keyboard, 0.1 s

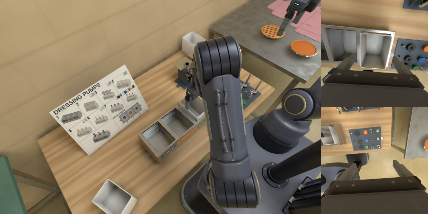R 498 447 672, 0 100 0, 76 0 65, 110. L 142 733 521, 0 100 1, 77 -1 64, 110. Base. Camera 906, -4 83 55, 100 5 0

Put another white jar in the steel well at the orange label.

R> a1 r1 s1 L> a1 s1 B 1 -3 0.5
